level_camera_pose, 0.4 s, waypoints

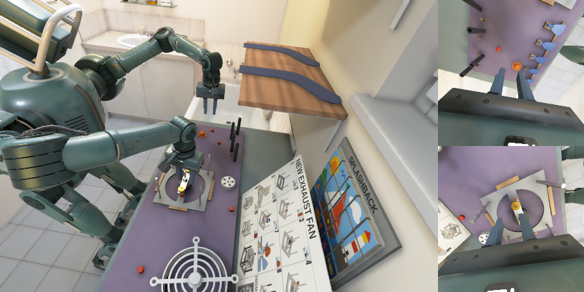R -70 558 457, 1 100 2, -95 1 32, 33. L -4 486 769, 0 100 1, -100 0 5, 26. Base. Camera 675, 5 66 75, 100 -7 0
R482639364501600502405501532033 L499621442500600501400500505026 B500500500

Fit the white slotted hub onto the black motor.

R515641378506599514407501537076
